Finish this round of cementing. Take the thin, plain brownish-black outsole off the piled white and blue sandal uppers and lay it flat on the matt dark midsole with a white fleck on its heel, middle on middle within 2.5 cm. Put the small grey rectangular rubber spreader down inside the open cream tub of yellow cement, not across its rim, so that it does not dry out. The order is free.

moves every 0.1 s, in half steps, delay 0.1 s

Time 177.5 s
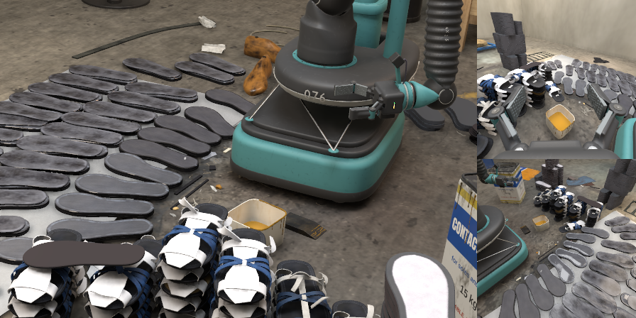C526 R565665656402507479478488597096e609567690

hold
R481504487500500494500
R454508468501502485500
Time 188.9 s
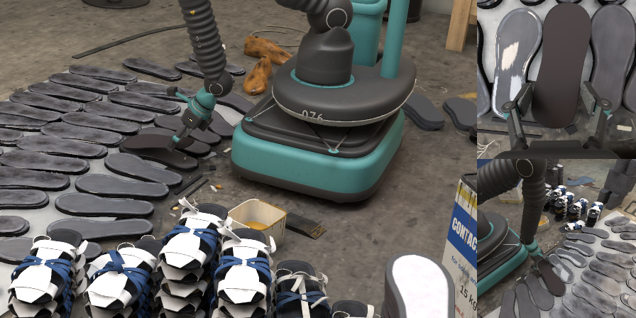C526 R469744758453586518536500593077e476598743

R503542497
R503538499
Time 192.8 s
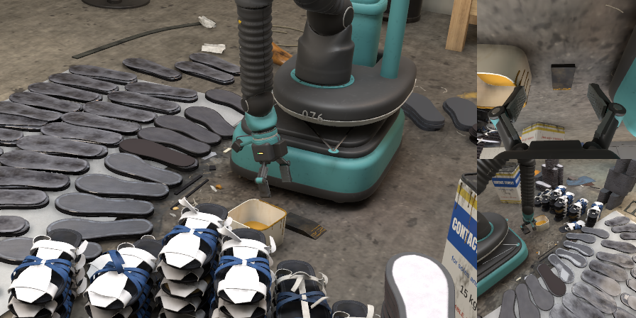C526 R539740686528594481555500584096e518589690

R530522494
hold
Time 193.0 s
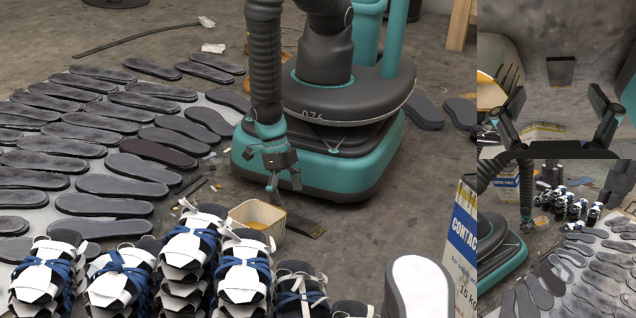C526 R545743684529594480556500583096e521593684

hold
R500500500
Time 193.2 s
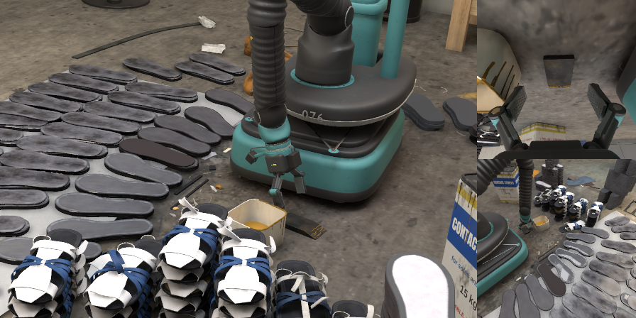C526 R546745684529593480556500583096e522595683

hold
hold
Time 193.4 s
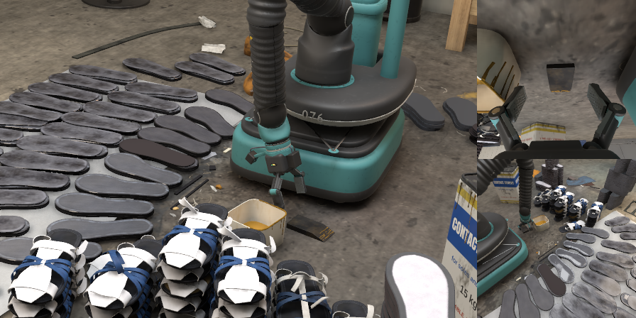C526 R546745684529593480556500583096e522595683

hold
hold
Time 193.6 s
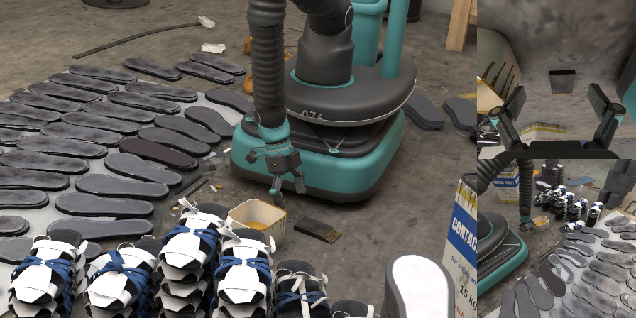C526 R546745684529593480556500583096e522595683

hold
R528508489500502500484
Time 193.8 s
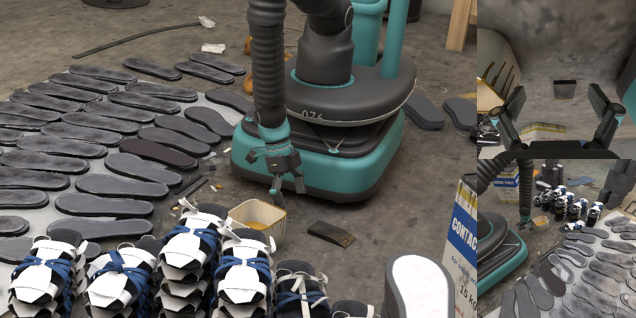C526 R546745684530593480556500583096e522595683

R555516478
R572522473500502500500
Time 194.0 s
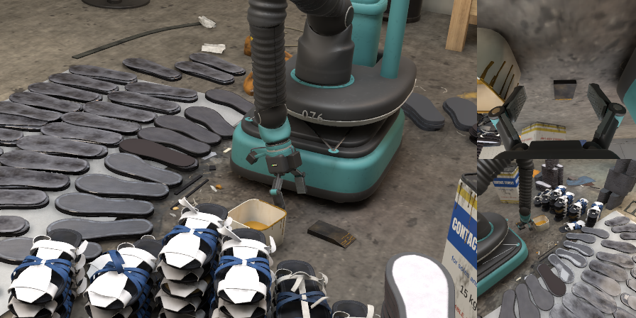C526 R548745683529593480557500582096e524595682

R570522473
R558528477498502499500
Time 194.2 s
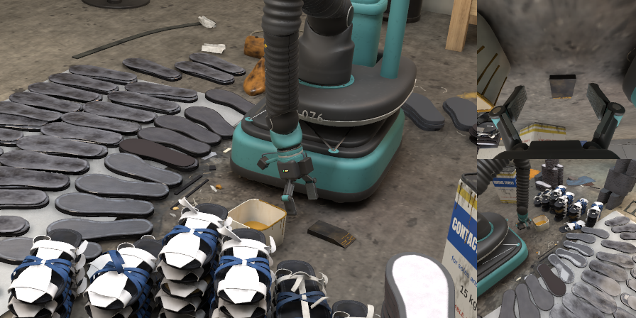C526 R556747680529594480557500582090e532598676

R540536483
R520538492
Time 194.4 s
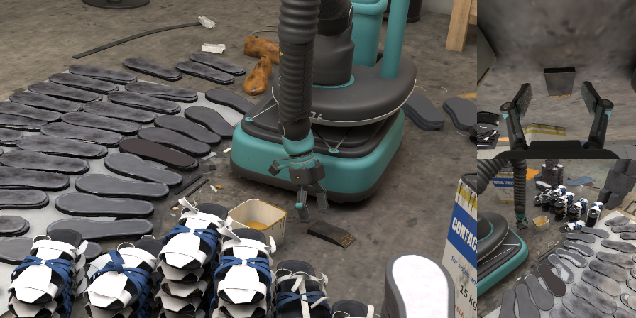C526 R562750677529593479558500581080e540601672

R507534498
R502522501
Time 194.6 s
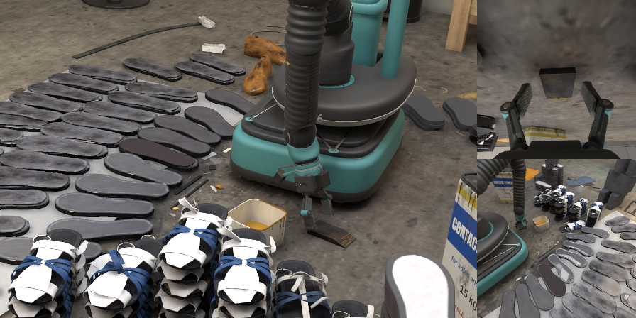C526 R565754676529593479558500581080e542606669

R500508500
hold
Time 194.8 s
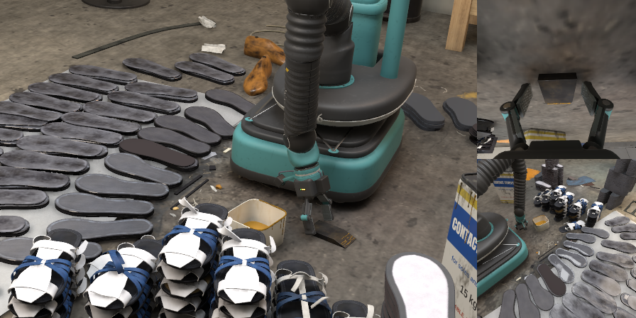C526 R565757676529593479558500581080e542609668

hold
R500500500
R500500500500500500460
R500500500500500500460
R500500500500500500460
hold
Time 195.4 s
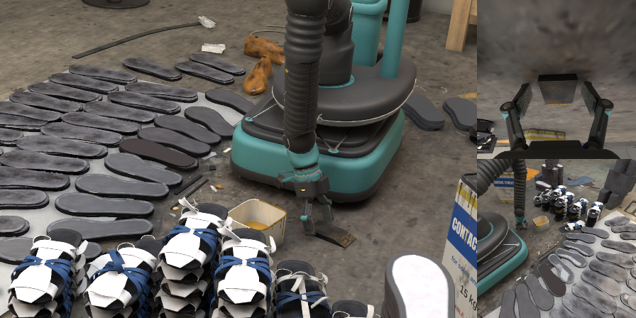C526 R565757676529593479558500581080e542609668

hold
R500500500500500500460
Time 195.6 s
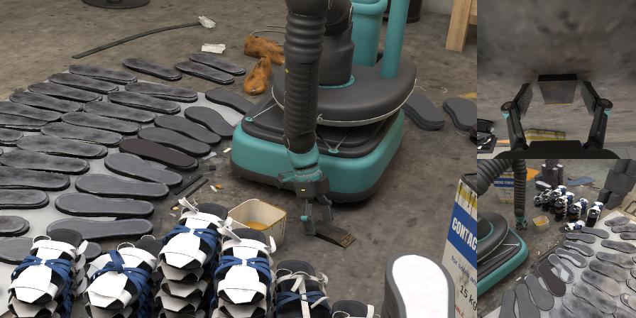C526 R565757676529593479558500581073e542609668

R500500500500500500460
R500500500500500500490
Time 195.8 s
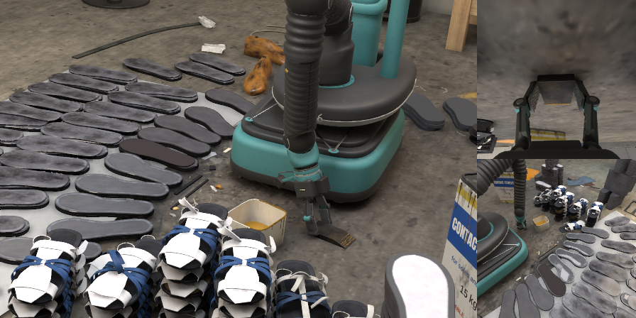C526 R565757676529593479558500581055e542609668

R500484500500502500490
R500454500500502500490
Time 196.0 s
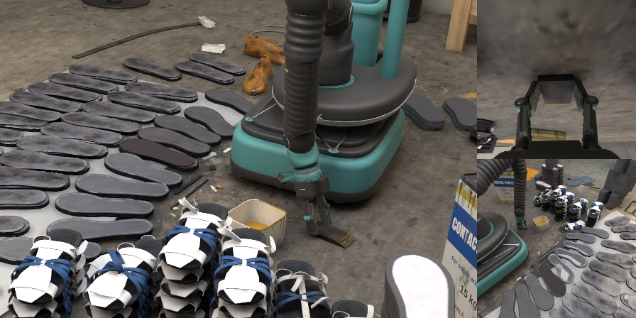C526 R565757676529593479558500581054e542609668

R496430499502510501500
R493424495503522503500
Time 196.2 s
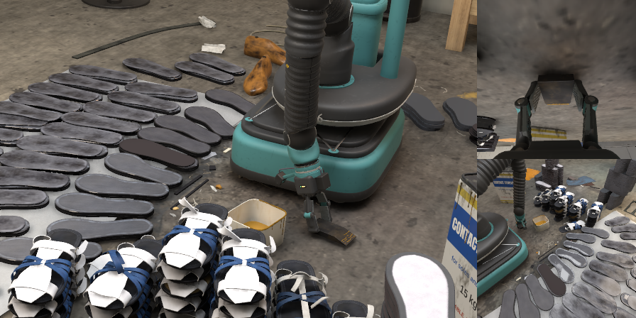C526 R565753676529593478559500581054e542604670

R489432494502532505500
R485442490502536505500
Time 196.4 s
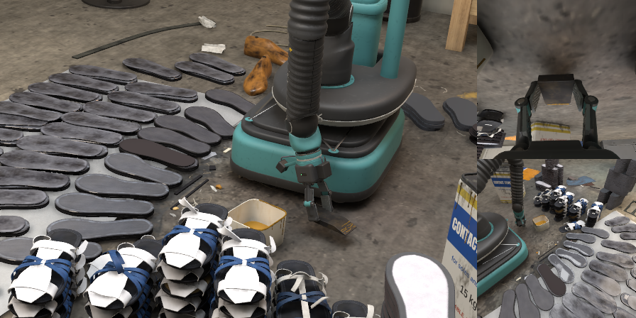C526 R564745676526594477565500576053e544595673

R480450486502538505500
R478456483504538506500
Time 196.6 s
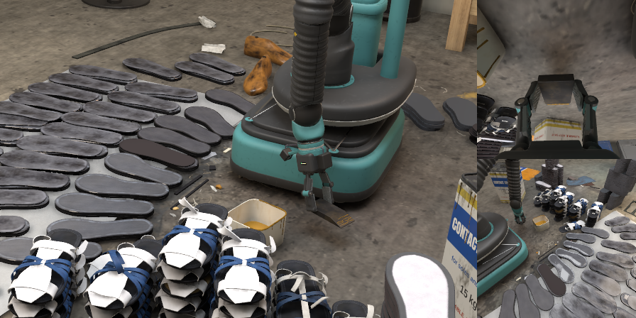C526 R562739675521594475574501567053e547588677

R476460485504538506500
R474464484503540503500
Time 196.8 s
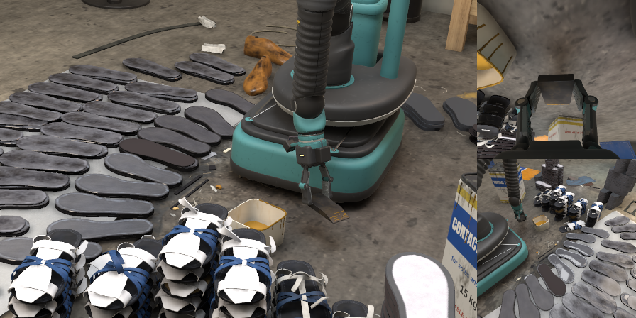C526 R560734673516595474583502556053e549582681

R471468485503540503500
R469472486505538504500
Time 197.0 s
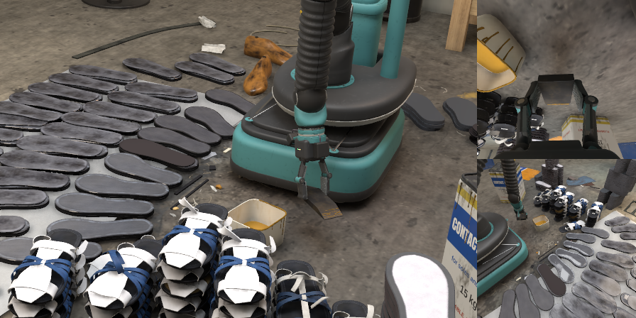C526 R557730672511596473590502544053e550578684

R466474487506538502500
R466476489506538500500
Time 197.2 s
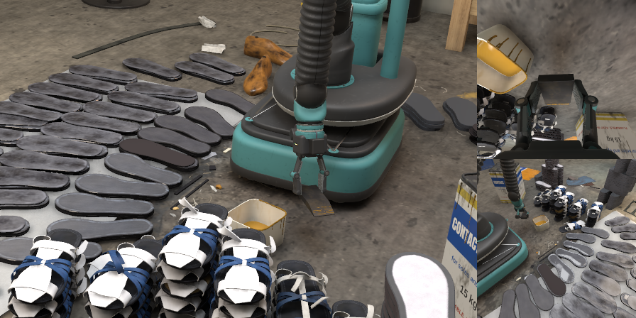C526 R554727670506596474595503531053e551575687

R467478492508538501500
R466480494510538502500
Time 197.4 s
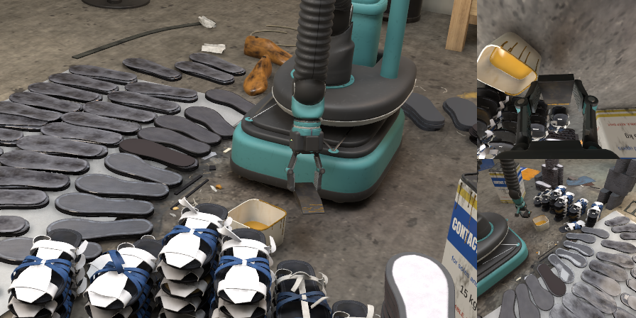C526 R550724669502597475599502517053e550572690

R464480493511536500500
R464482493513536499500
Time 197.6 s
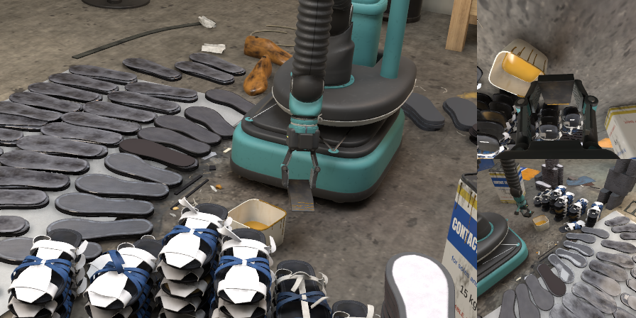C526 R547722669499598478600502503053e550570692

R465482491516536497500
R466482489517534495500
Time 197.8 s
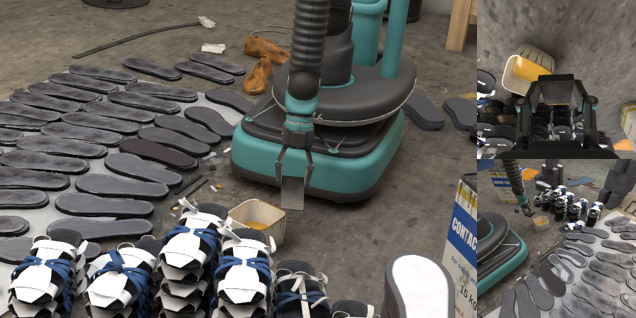C526 R543721668497599483599501490053e549568694

R466482489517534494500
R466486489518534492500
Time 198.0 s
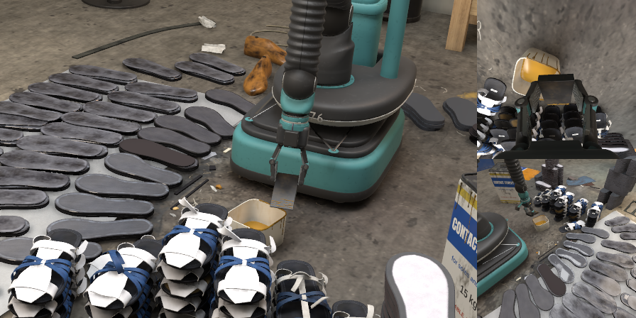C526 R540719667497599490597501478053e548567695

R467490490518534492500
R467494492518534492500
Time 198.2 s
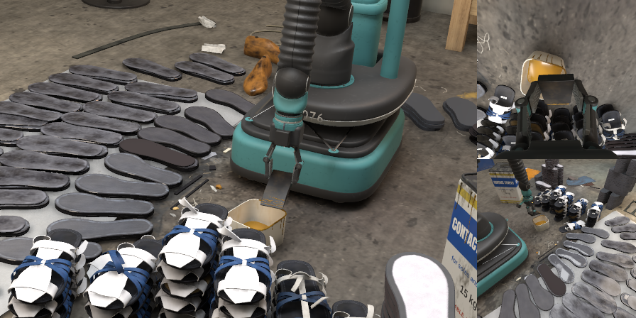C526 R536717666499600496594500466053e546567696

R467500490518532492500
R468506488516530491500
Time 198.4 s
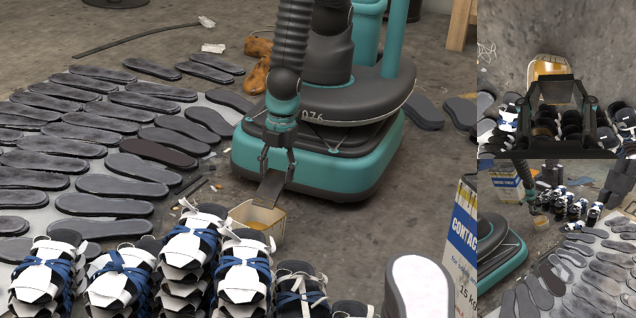C526 R533716665502600503589499454053e543568696

R473510488514526492500
R476510489511522493500
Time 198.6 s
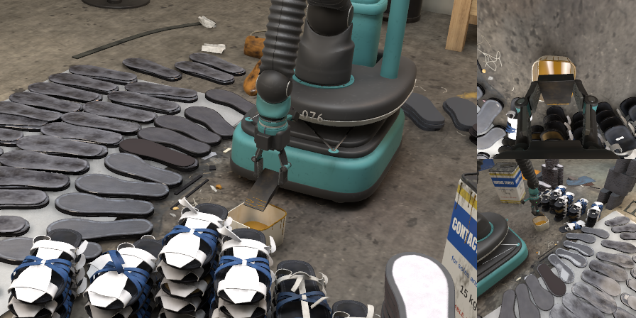C526 R529717664506599509583500445053e540570694

R484508492507514494500
hold
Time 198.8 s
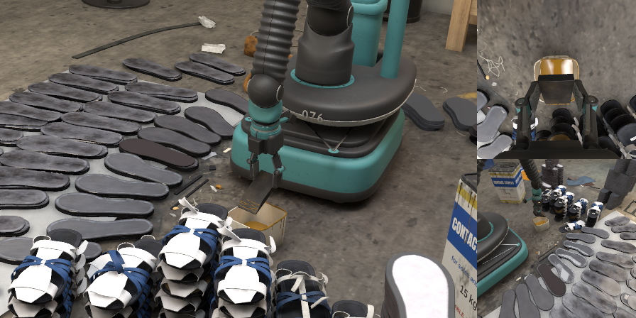C526 R527718663510599512578500438053e537573693

R498500499
hold
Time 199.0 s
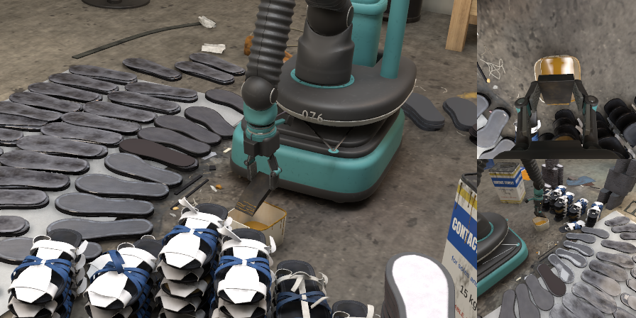C526 R526719662512598513576499436053e536574692

hold
R506518502499494504500
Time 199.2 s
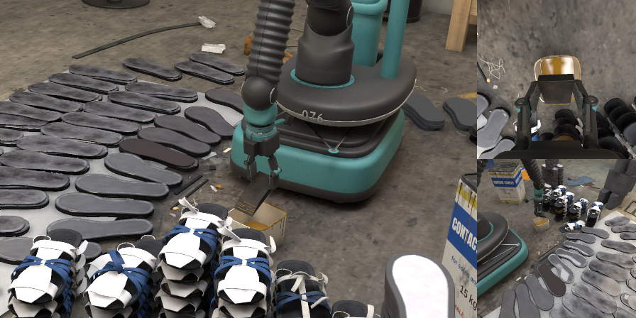C526 R526719662512598513577499436053e536574692

R511538506496488505500
R511556506
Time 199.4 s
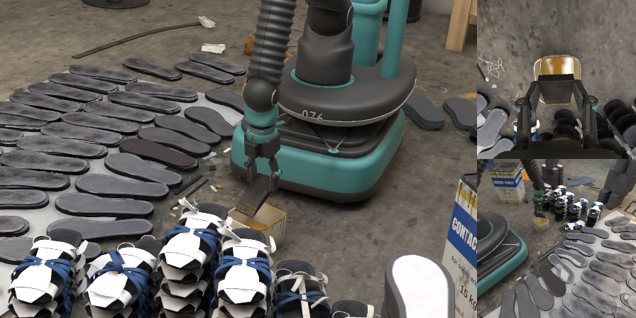C526 R526721663510599513578500438053e536575692

R503562503
R500566500500498500500
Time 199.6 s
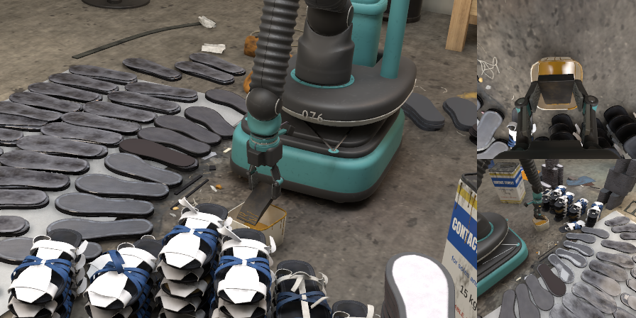C526 R527727663509599512580500440053e536578688

R500564500
R500556500
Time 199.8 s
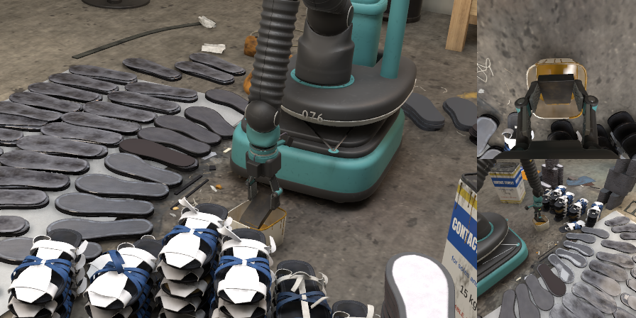C526 R527734663509599512580500441053e534584685

R500544500
R500526500
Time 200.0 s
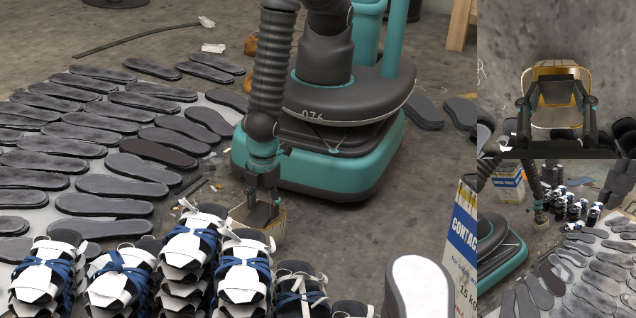C526 R527740663509599512580500441053e533589681

hold
hold
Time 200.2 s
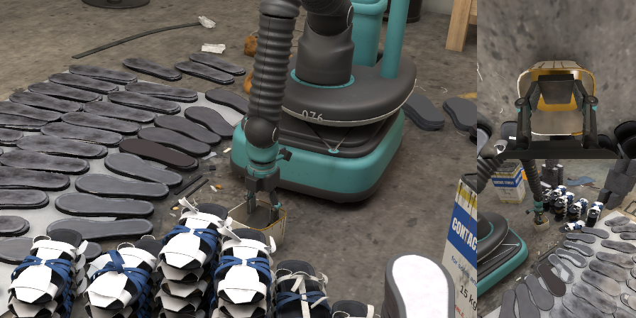C526 R527742663509599512580500441053e532592680

hold
hold
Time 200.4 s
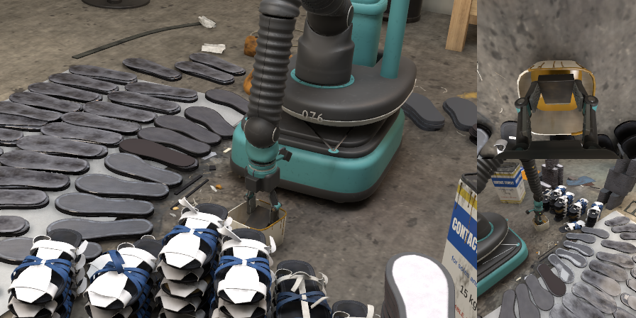C526 R527742663509599512580500441053e532592680

R500498500500500500512
hold
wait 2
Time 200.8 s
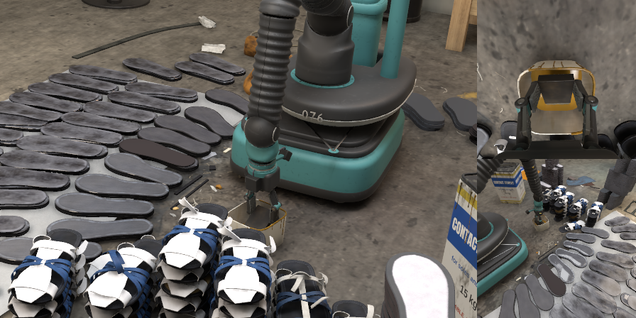C526 R527742663509599512580500441053e532592680

hold
hold
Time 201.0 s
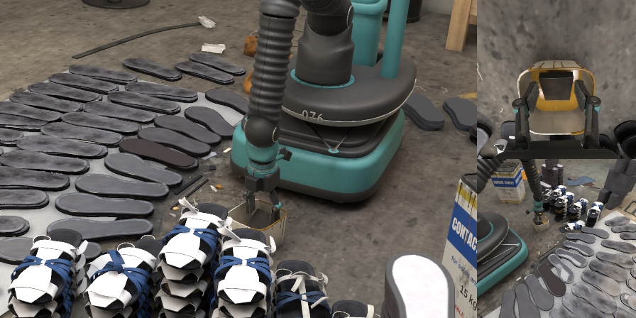C526 R527742663509599512580500441064e532592680

hold
hold
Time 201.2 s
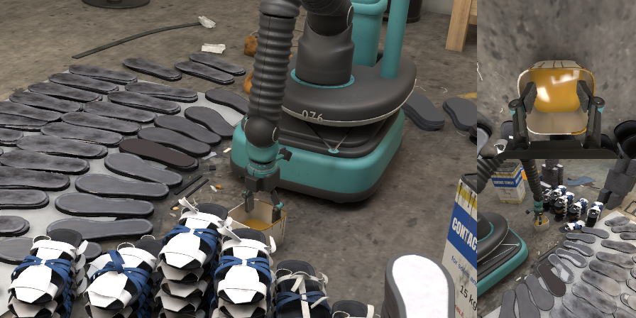C526 R527742663509599512580500441066e532592680

R500486500
R500460500
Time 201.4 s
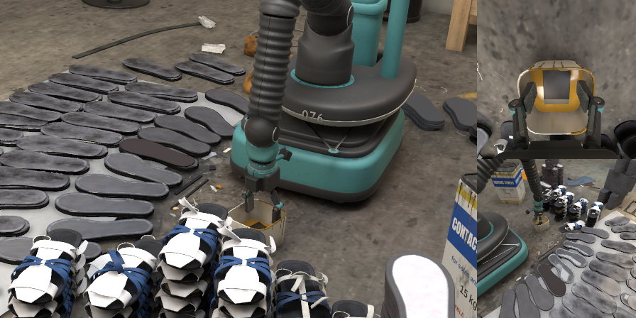C526 R527742663509599512580500441066e532592680

R498436499
R500424500
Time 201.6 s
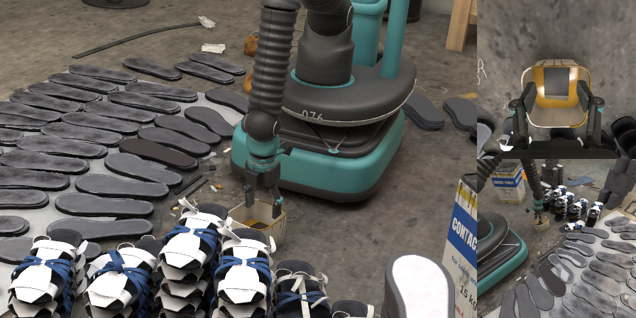C526 R527737663509599512580500441066e533588682

R500420500
R500424500
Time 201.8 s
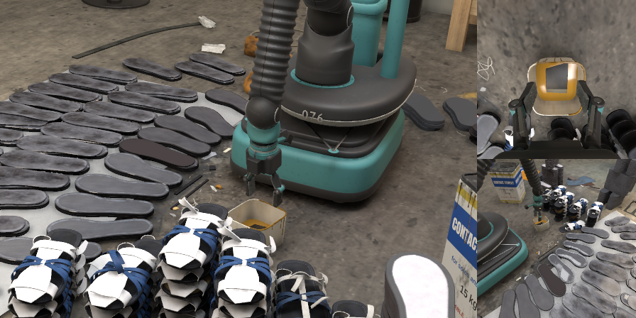C526 R527728663509599512580500441066e535582686

R500436500
R500448500
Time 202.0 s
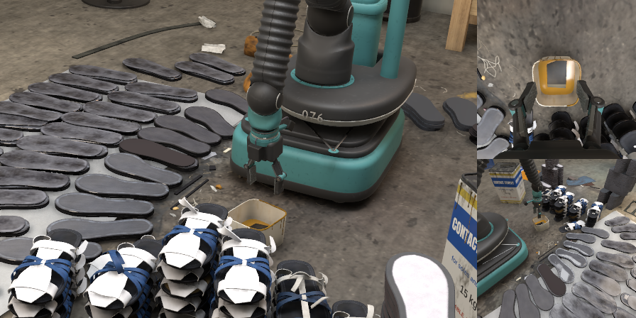C526 R527721663509599512580500441066e537576690

R500466500
R500484500
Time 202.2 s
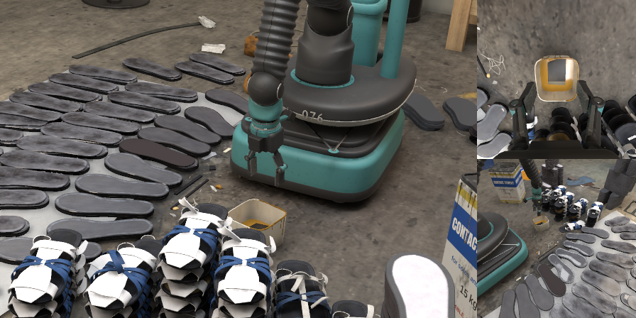C526 R527715663509599512580500441066e538572694

hold
hold
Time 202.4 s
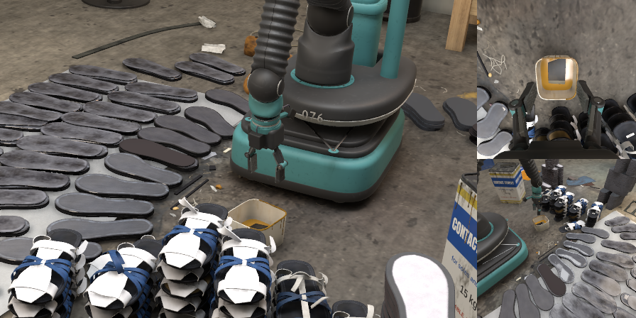C526 R527714663509599512580500441066e539570695

hold
hold
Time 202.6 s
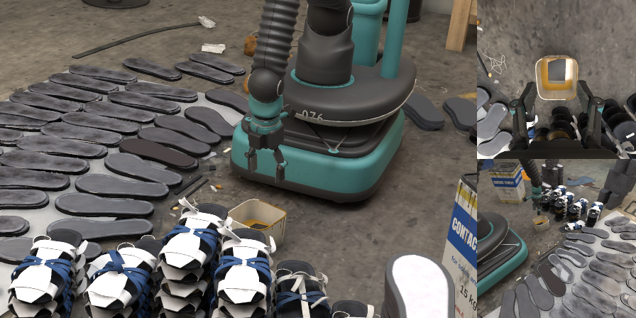C526 R527714663509599512580500441066e539570695

hold
hold
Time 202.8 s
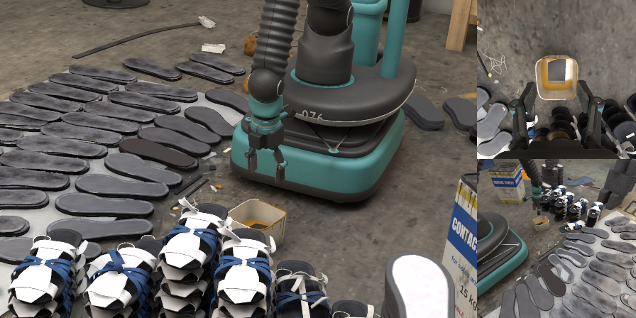C526 R527715663509599512580500441066e539570695

hold
hold
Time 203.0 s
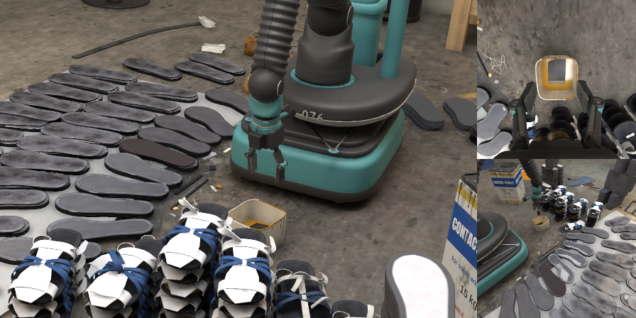C526 R527715663509599512580500441066e539570695

hold
hold
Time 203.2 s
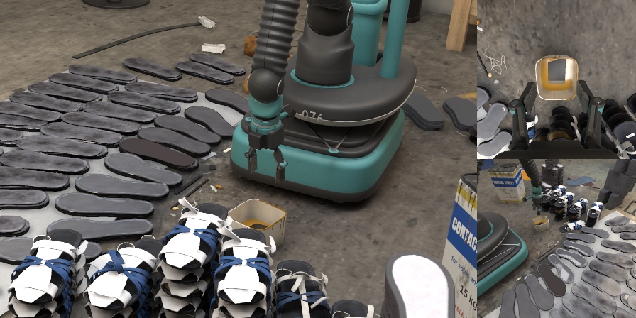C526 R527715663509599512580500441066e539570695

hold
hold
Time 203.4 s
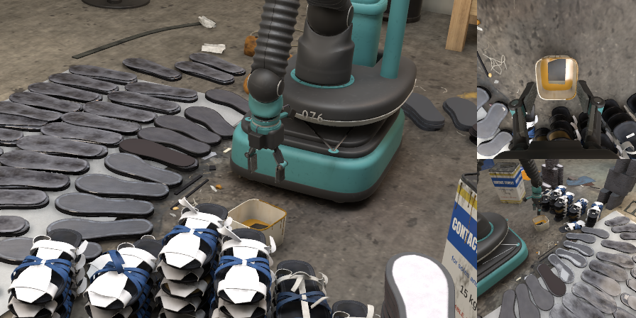C526 R527715663509599512580500441066e539570695

hold
hold
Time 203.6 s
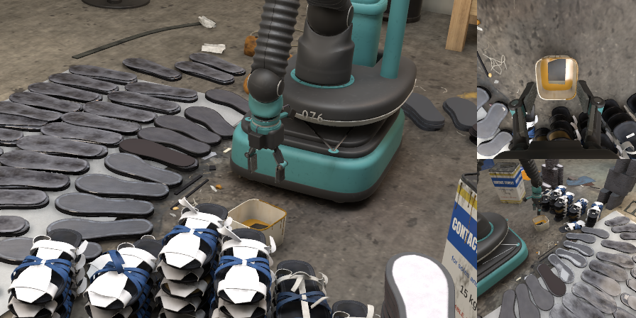C526 R527715663509599512580500441066e539570695

done
